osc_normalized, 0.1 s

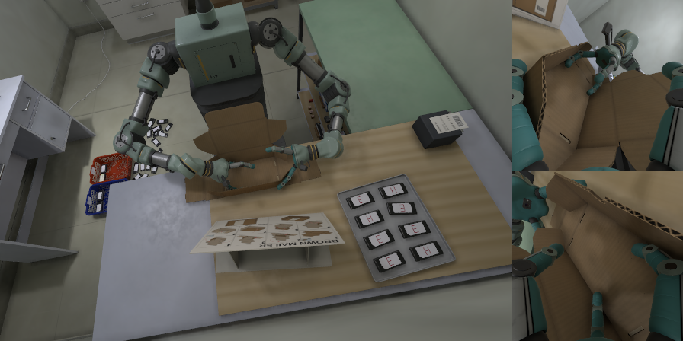R 492 -5 889, 0 74 -67, 0 -67 -74, 110, tips 0 -63 147, 55 31 146, -55 31 147. L 492 114 937, -3 -100 -9, 0 -9 100, 142, tips 0 98 136, 90 -51 133, -91 -52 132. Base. Camera 926 90 1785, -44 -4 -90, 17 98 -13

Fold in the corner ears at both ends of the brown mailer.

[0.000, 0.000, 0.000, 0.000, 0.000, 0.000, -0.68, 0.000, 0.000, 0.000, 0.000, 0.000, 0.000, 0.000, 0.000, 0.000, 0.000, 0.000, 0.000, 0.000, 0.000, 0.000, -1.00, 0.000, 0.000, 0.000, 0.000, 0.000, 0.000, 0.000, 0.000, 0.000, 0.000, 0.000, 0.000]
